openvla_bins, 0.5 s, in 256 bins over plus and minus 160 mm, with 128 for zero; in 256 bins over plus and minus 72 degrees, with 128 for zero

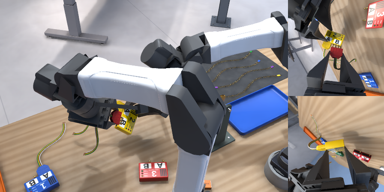R -32 40 893, -59 77 24, 78 47 42, 49. L -79 53 802, 11 22 97, -23 95 -19, 34. Camera 757, -1 -72 -70

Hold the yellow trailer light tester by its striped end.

126 110 122 146 107 123 132 128 128 128 128 128 128 83
